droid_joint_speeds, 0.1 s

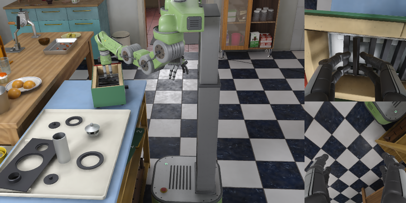R joints 92 -20 70 46 141 117 2, 65 -597 724, 0 0 -100, 69 72 0, 126, tips 18 -74 147, 18 74 147, -18 74 147, -18 -74 147. L joints -44 50 29 21 45 -120 13, 512 -250 888, -1 -8 -100, -29 95 -7, 22, tips 19 19 147, 18 -19 147, -18 -19 147, -18 19 147. Torso joints 640. Base. Camera -19 1634 1756, 12 -86 -49, -99 -10 -5

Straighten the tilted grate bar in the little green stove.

[0.00, 0.00, 0.00, 0.00, 0.00, 0.00, 0.00, 0.00, 0.000, 0.000, 0.000, 0.000, 0.000, 0.000, 0.000, 0.000, 0.000, 0.000, 0.000, 0.000, 0.02, 0.02, -0.14, 0.00, -0.03, 0.13, -0.09, 0.83, 0.000, 0.000, 0.000, 0.000, 0.000, 0.000, 0.000, 0.000, 0.000, 0.000, 0.000, 0.000, 0.000, 0.000, 0.000, 0.00]
